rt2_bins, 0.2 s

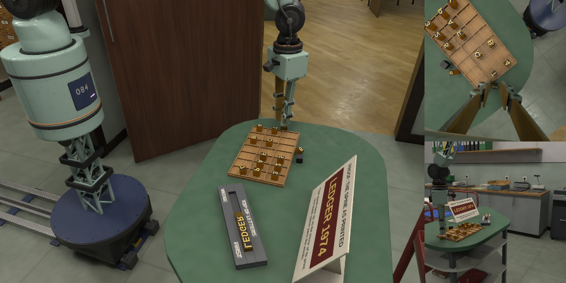R 887 129 64, 0 0 -100, -68 74 0, 30. Camera 1049 -858 647, -33 75 -57, 93 37 -6

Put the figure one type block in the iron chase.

0 128 128 127 128 128 128 212
